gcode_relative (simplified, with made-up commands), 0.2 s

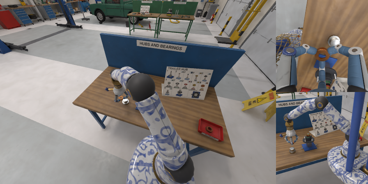R 481 327 147, 0 1 -100, 91 -43 0, 31, tips 0 -23 132, 21 12 132, -21 12 132. Base. Camera 18 156 760, 67 4 -75, 6 -100 0

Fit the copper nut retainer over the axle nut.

G91 G1 X7.4 Y-40.2 Z21.8 A0.0 B0.0 C0.0 S16.6
M100 (thumb) 0.0 -1.1 0.0
M100 (middle) -1.0 1.0 1.1
